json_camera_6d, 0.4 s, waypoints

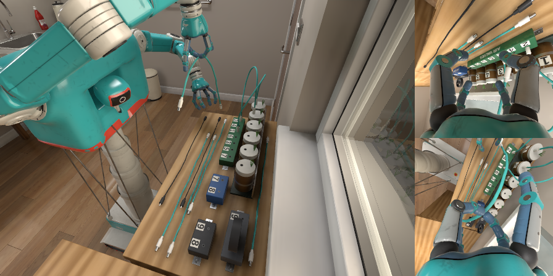R -27 -266 678, 13 68 72, 83 32 -46, 0, tips 0 -7 112, 76 0 122, 0 7 112, -75 0 122. L -3 -161 994, 35 93 14, 35 -27 90, 72, tips 0 42 123, 43 0 123, 0 -43 123, -43 0 123. Base. Camera 672, -4 -75 -66
{"right": {"position": [-0.027, -0.266, 0.678], "rotation": [0.538, -0.657, 0.528, 0.832, 0.315, -0.456], "gripper": 0.000, "thumb": [0.000, -0.007, 0.112], "index": [0.076, 0.000, 0.122], "middle": [0.000, 0.007, 0.112], "ring": [-0.075, 0.000, 0.122]}, "left": {"position": [-0.003, -0.161, 0.994], "rotation": [-0.869, 0.267, 0.417, 0.349, -0.269, 0.898], "gripper": 0.072, "thumb": [0.000, 0.042, 0.123], "index": [0.043, 0.000, 0.123], "middle": [0.000, -0.043, 0.123], "ring": [-0.043, 0.000, 0.123]}, "base": [0.000, 0.000, 0.000]}

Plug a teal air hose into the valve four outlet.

{"right": {"position": [-0.025, -0.268, 0.677], "rotation": [0.539, -0.662, 0.521, 0.831, 0.316, -0.459], "gripper": 0.000, "thumb": [0.000, 0.001, 0.106], "index": [0.076, 0.000, 0.122], "middle": [0.000, -0.005, 0.103], "ring": [-0.076, 0.000, 0.122]}, "left": {"position": [-0.003, -0.161, 0.994], "rotation": [-0.869, 0.266, 0.417, 0.349, -0.270, 0.898], "gripper": 0.072, "thumb": [0.000, 0.043, 0.123], "index": [0.043, 0.000, 0.123], "middle": [0.000, -0.043, 0.123], "ring": [-0.043, 0.000, 0.123]}, "base": [0.000, 0.000, 0.000]}
